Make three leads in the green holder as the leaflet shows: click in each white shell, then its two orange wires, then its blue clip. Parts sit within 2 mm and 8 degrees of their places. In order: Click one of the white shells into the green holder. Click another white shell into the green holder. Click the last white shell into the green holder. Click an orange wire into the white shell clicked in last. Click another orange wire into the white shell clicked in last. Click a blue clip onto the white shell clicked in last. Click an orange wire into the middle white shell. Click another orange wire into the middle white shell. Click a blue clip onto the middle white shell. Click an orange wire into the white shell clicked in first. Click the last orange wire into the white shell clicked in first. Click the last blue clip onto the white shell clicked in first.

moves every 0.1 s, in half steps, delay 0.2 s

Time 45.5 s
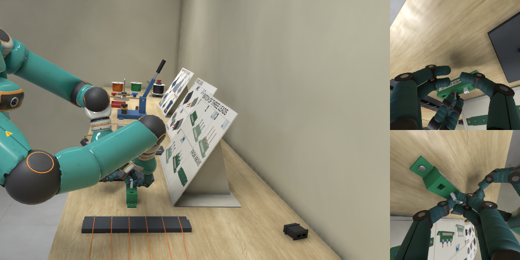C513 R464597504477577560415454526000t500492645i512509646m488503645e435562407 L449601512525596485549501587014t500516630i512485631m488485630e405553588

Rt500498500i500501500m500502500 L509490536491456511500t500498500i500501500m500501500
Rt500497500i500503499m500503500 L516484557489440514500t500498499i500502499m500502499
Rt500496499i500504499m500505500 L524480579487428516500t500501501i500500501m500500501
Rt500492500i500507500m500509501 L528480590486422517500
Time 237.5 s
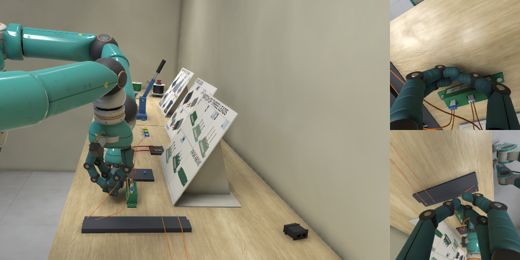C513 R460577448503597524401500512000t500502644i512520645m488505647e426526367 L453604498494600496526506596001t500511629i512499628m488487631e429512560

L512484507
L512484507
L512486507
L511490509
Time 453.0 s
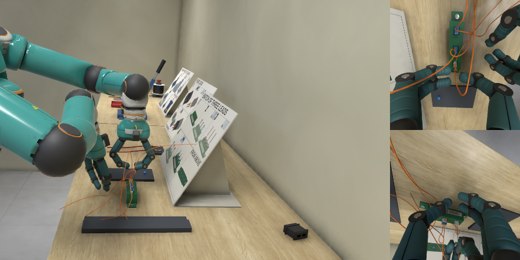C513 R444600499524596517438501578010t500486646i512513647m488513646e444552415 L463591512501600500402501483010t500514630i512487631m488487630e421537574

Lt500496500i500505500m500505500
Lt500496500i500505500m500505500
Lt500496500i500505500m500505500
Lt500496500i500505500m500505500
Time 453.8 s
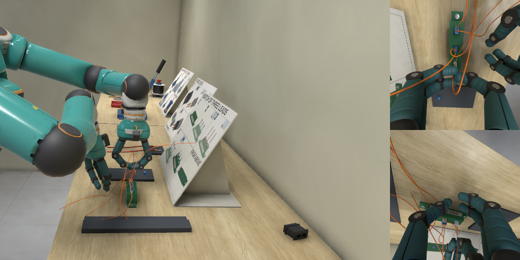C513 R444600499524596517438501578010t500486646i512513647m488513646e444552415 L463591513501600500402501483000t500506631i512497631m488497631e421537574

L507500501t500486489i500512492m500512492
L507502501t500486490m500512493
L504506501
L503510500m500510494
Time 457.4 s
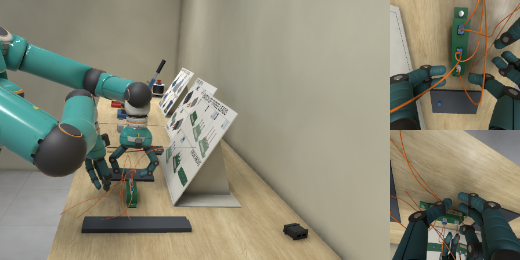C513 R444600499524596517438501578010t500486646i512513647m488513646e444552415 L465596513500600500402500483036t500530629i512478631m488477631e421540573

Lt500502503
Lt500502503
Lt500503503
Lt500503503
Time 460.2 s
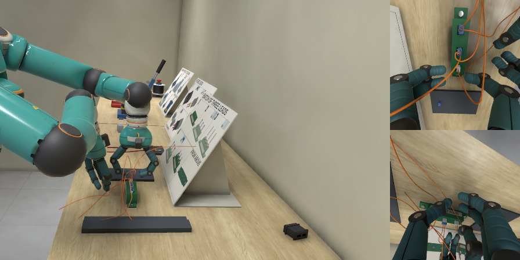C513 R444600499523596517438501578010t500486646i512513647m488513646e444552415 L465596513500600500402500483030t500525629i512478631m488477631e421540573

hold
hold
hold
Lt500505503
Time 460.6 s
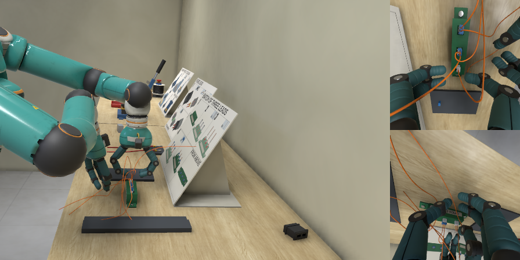C513 R444600499523596517438501578010t500486646i512513647m488513646e444552415 L465596513500600500402500483030t500524629i512478631m488477631e421540573

hold
hold
hold
hold
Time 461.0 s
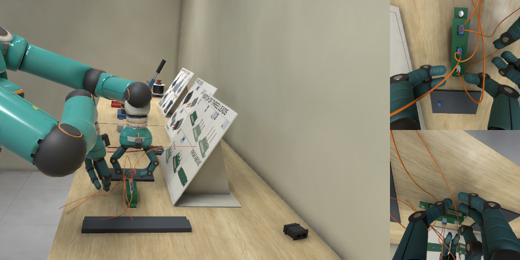C513 R444600499523596517438501578010t500486646i512513647m488513646e444552415 L465596513500600500402500483030t500524629i512478631m488477631e421540573

hold
L493502499t500497501i500505500m500505500
Lt500496500
L496500499t500496500i500505500m500505500
L502502494t500504503i500505500m500505500
L501496496t500501500i500501500m500502500
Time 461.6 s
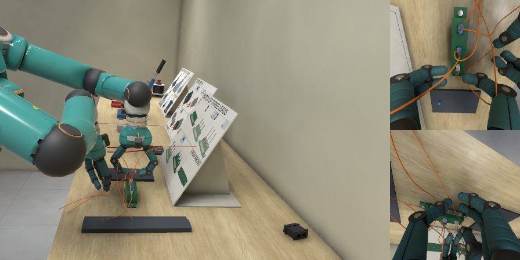C513 R444600499524596517438501578010t500486646i512513647m488513646e444552415 L464596513499600500401499483022t500520627i512480631m488480631e421540574

L498494499t500495498i500505498m500505498
L497494500t500495500i500502500m500502500
L499496502t500495500m500502500
L502496501t500499500i500501500m500501500
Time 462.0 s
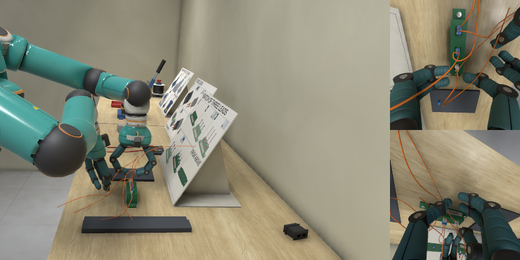C513 R444600499524596517438501578010t500486646i512513647m488513646e444552415 L464595512500600500401500483020t500521629i512484630m488484631e421540573

L501496498t500494496i500506497m500506497
L500496500t500499500i500501500m500501500
L500496500t500495498i500504498m500504498
L500494500t500501503i500497502m500497502e502490501
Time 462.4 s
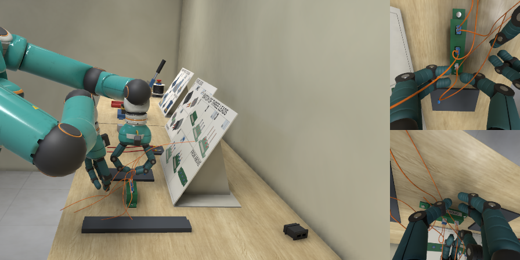C513 R444600499524596517438501578010t500486646i512513647m488513646e444552415 L464594513500600500401500483012t500516628i512487630m488487630e421539573

L500492500t500501502
L500490500
L500492500
L500490500
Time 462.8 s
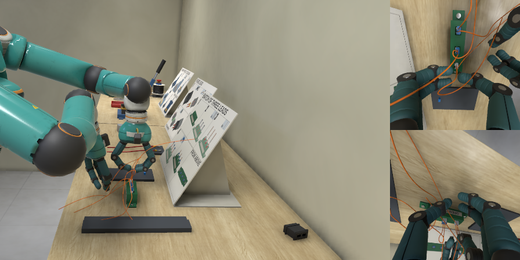C513 R444600499524596517438501578010t500486646i512513647m488513646e443551415 L464593513500600500401500483009t500514629i512488630m488487630e421538574

L500492500
L500494500
L500496500
hold
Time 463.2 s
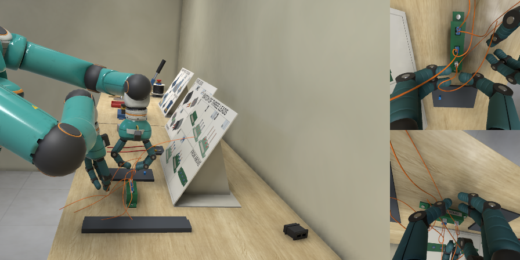C513 R444600499523596517438501578010t500486646i512513647m488513646e443552415 L464591513500600500401500483011t500515630i512486631m488486631e422537574

hold
hold
Lt500508500i500492500m500492500
Lt500514500i500486500m500486500
Lt500513500
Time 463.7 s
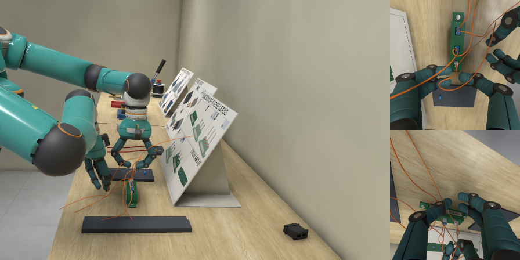C513 R444600499524596517438501578010t500486646i512513647m488513646e443552415 L464590513500600500401500483012t500515630i512486631m488486631e422536574

hold
hold
hold
hold
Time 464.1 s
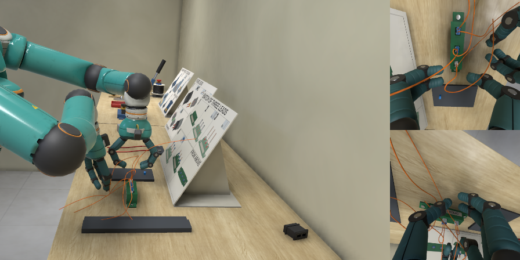C513 R444600499524596517438501578010t500486646i512513647m488513646e443552415 L464590513500600500401500483037t500528630i512474631m488473631e422536574

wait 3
L500500503
L499500507
L498500512
L495502516
L494502521
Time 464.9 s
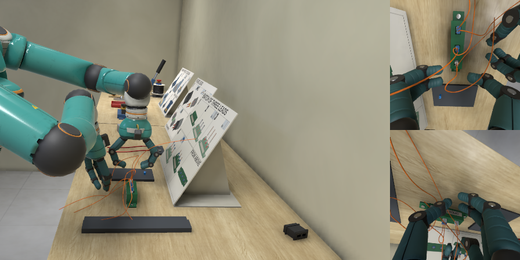C513 R444600499524596517438501578010t500486646i512513647m488513646e443552415 L464590513500600500401500483040t500529630i512472631m488472631e421536574

L495502525
L496502527
L495500532
L492498535
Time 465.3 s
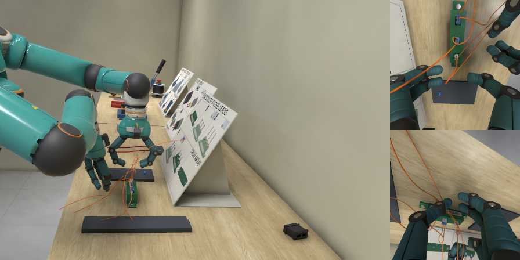C513 R444600499524596517438501578010t500486646i512513647m488513646e443552415 L463591517500600500401500483040t500529630i512472631m488472631e420537578

L491500539
L492500535
L495498525
L499498514
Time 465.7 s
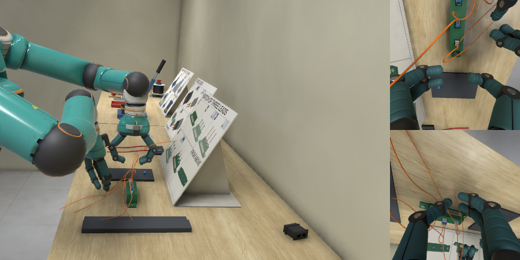C513 R444600499523596517438501578010t500486646i512513647m488513646e443552415 L461591525500600500401500483040t500529630i512472631m488472631e416536584

hold
hold
hold
Rt500499500i500501500m500501500 L500502503500510500500t500492500i500508500m500509500
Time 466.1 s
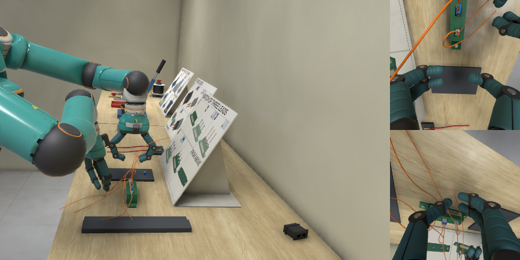C513 R444600499524596517438501578010t500486646i512513647m488513646e443552415 L460590529500600500401500483040t500529630i512472631m488472631e414536587

L502504507500522500500i500512500m500512500
L506508512499540502500t500494500
L508510519499558502500i500505500m500505500
L510510523499570502500i500502500m500502500
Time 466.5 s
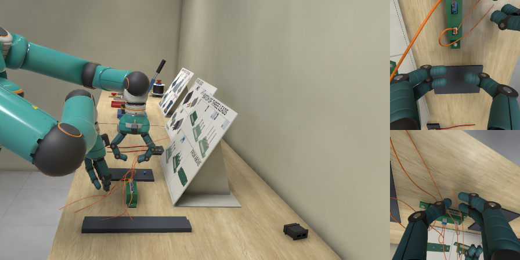C513 R444600499524596517438501578012t500485646i512514647m488514646e443552415 L461591530500600500400500494025t500523630i512480631m488480631e414536587

L511512524497576503500t500499500i500501500
L511512524497578503500t500497500e497488510
L510512523496578502500t500499499i500501499m500502499e497488510
L510512523496580502500t500495497i500504498m500504498
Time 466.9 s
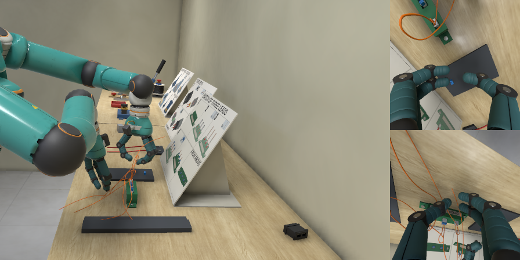C513 R444600499524596517438501578012t500485646i512514647m488514646e443552415 L463593534498600499411498546021t500521630i512484631m488484631e413535589

R500498500498498499500 L509512520496580502500t500498499i500501499m500501499
R499490502491492495500 L508512519496578502500t500495499i500503499m500503499
R500480503482484488500 L508510519496578499500t500499501i500498501m500498501
R508478509473476483500 L508510522494578501500t500500501
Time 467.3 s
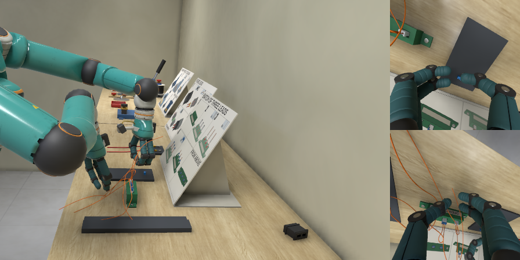C513 R444600499524596517437502578012t500485646i512514647m488514646e444551415 L464596539496600498446500584015t500518628i512486629m488486630e413533591

R517484514467474484500 L508512522494578501500
R521490515469476485500 L508512519494574501500
R523494513474480487500 L507510516496566499500
R514496509485490493500 L504506511497550500500
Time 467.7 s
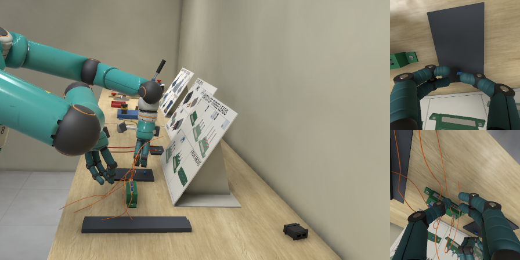C513 R447596500534594502426525563012t500485646i512514647m488514646e447545425 L466598544494600497508504600015t500517629i512484630m488484630e412533592

L502504507499530502500
L502502501500514500500
hold
hold
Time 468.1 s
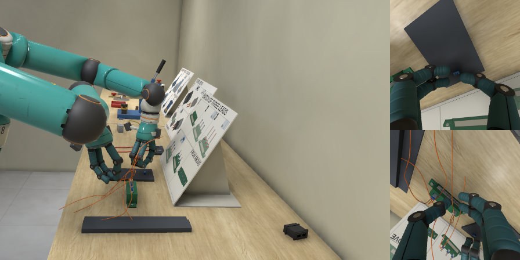C513 R449595502538592496424534555012t500485646i512514647m488514646e449541432 L467600546493600497538506592016t500517629i512484630m488484630e412533592

hold
L502506501
L502516501
L502522501497500500500
L502524501e498504499
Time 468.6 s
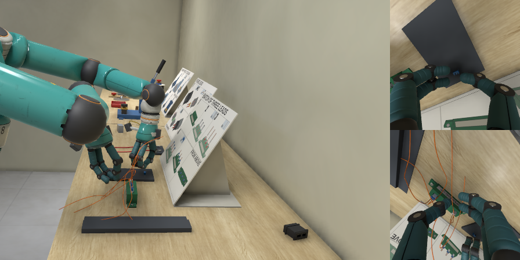C513 R449595502538592496424534555012t500485646i512514647m488514646e448541432 L467601546493600497539505592016t500517629i512484630m488484630e412534591

L499522502500500500500
L500516500
L500514500
L500510500
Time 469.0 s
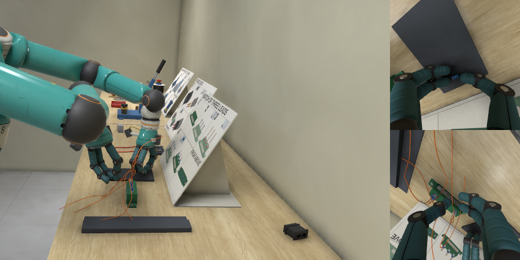C513 R449595502538592496424534555012t500485646i512514647m488514646e448541432 L468605546493600496539506592016t500517629i512484630m488484630e412535591

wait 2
L500502500t500496501i500504500m500504500
Lm500505500
Lt500496501i500505500
Lt500497501i500505500m500505500
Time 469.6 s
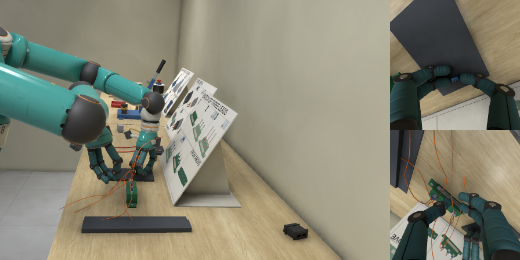C513 R449595502538592496424534555012t500485646i512514647m488514646e448541432 L468607546493600496539506592014t500516629i512485630m488485630e412536591

L498502499t500502500i500505500m500500501
L498502499t500502500i500505500
Li500505500m500499500
L500500500t500499500i500499500m500501500
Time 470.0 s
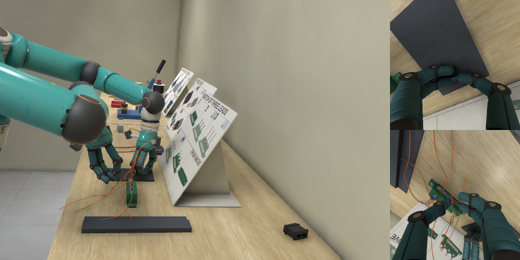C513 R449595502538592496424534555012t500485646i512514647m488514646e448541432 L468606546493600496539506592006t500513629i512490630m488488631e412536591

L500494500t500497499i500500499m500502499
L500484500t500495498i500501498m500504498
L500472500
L500466500t500495498i500503499m500505498
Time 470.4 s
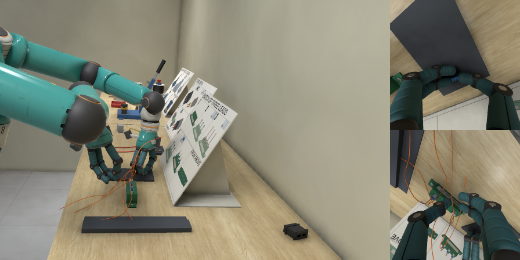C513 R449595502538592496424534555012t500485646i512514647m488514646e448541432 L468606546493600496539506592006t500514629i512493630m488489631e412536591

L500476500
Lm500506498
Li500501500m500507497
Li500501500
